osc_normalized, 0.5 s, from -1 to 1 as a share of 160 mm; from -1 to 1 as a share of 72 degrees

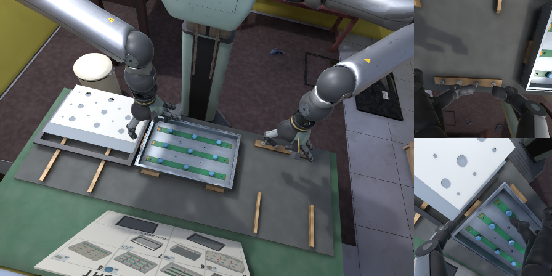R 434 -83 932, 3 0 -100, -74 67 -2, 100, tips 0 -60 145, 23 102 129, 0 58 147, -23 98 133. L 397 349 944, -1 0 -100, -2 -100 0, 28, tips 0 24 129, 23 -102 129, 0 -22 131, -23 -101 131. Base. Camera 791 114 1608, -48 -1 -88, -21 97 11

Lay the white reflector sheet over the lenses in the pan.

[-0.063, -0.544, -0.002, -0.013, -0.022, 0.256, -0.07, 0.000, 0.062, 0.002, 0.000, 0.000, 0.000, 0.000, -0.110, -0.001, 0.000, 0.000, 0.000, -0.001, 0.068, 0.000, 0.000, 0.000, 0.000, 0.55, 0.000, 0.000, 0.000, 0.000, 0.000, 0.000, 0.000, 0.000, 0.000, 0.000, 0.000, 0.000, 0.000, 0.000, 0.000]
